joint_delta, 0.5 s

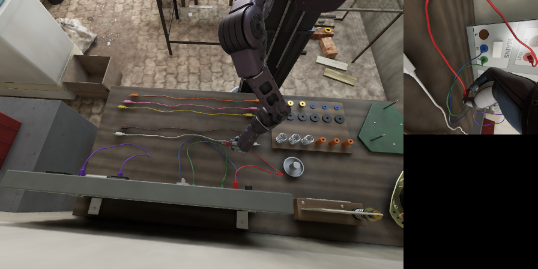R joints 88 22 -139 89 42 -78 85, 525 -239 71, -11 -69 -71, 99 -11 -5, 1, tips 12 30 105, 13 49 106, 5 37 56, -9 35 50, -18 34 46. Torso joints 787. Base. Camera 752 -312 739, -36 -6 -93, -9 100 -3

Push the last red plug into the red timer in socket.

R589522482485585575125499t502514495i503485494m500501497r500501497l500501498 T496 B500500500
